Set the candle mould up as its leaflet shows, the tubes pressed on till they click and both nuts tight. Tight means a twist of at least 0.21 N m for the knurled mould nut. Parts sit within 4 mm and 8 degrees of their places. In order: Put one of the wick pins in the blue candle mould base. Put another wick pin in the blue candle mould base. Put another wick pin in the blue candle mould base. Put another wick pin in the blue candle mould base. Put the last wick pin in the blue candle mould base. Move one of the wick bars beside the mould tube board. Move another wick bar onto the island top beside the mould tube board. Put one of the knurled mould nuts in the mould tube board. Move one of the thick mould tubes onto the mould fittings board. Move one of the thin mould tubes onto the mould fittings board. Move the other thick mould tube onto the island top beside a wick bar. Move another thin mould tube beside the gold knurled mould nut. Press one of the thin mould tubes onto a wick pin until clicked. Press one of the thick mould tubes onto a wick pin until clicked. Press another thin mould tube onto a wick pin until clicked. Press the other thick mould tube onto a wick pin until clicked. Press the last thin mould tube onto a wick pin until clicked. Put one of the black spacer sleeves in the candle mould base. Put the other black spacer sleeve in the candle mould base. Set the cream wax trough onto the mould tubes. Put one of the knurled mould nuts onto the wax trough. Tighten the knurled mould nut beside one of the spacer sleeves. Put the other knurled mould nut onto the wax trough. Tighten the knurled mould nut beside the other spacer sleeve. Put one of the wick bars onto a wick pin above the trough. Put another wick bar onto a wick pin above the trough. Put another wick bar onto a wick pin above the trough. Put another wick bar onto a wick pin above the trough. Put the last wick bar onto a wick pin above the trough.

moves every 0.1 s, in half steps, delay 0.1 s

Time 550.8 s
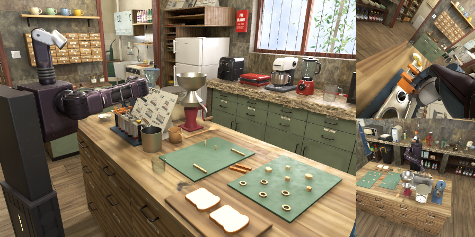C519 R417607624500600500441500580009t512527604i520549606m505549605r491536547l482535543e451559543

hold
hold
R499500497
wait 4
R496504499499496502500
R496508499500494504500
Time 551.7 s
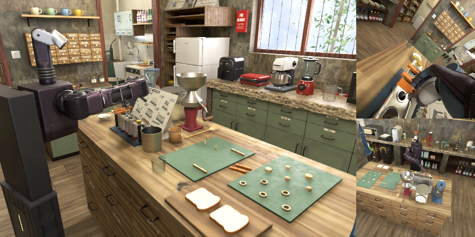C519 R417608623500600500441500581009t512527604i520549606m505549605r491536547l482535543e452559543

R496510500500494504500
R497510501499496502500
R496510499
R496512499500498500500
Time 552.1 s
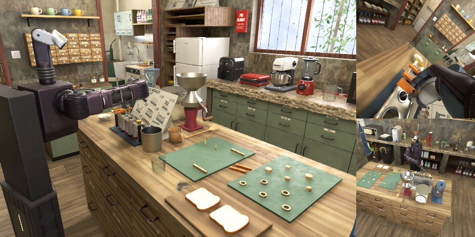C519 R417609623498600500438499578009t512527604i520549606m505549605r491536547l482535543e451562543

R496512499
R498512499
R498510499
R498510499
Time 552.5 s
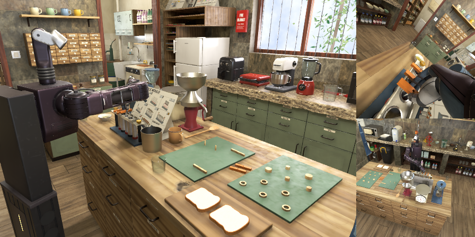C519 R417612623497600500437499578009t512527604i520549606m505549605r491536547l482535543e451563543

R497510501
R497510501
R496508499
hold
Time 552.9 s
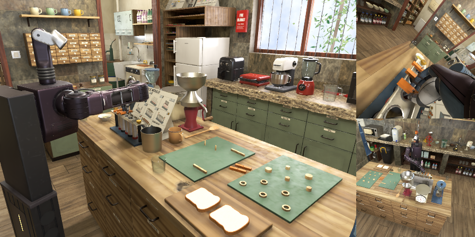C519 R417614624497600500437499578009t512527604i520549606m505549605r491536547l482535543e451565543

hold
hold
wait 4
Rt500511497r500501500
hold
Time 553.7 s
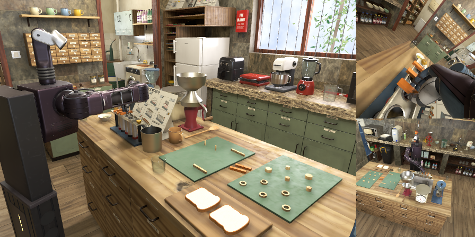C519 R417615623498600500437499578009t512527604i520549606m505549605r491536547l482535543e451565543

R497500501
hold
R496504500
R496506500
